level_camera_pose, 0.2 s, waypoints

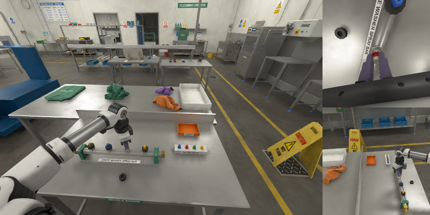R -186 523 422, 0 100 0, -45 0 89, 13. Base. Camera 633, 0 55 83, 100 0 0
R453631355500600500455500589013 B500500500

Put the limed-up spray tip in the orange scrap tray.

R458621358500600500456500590000 B499500500
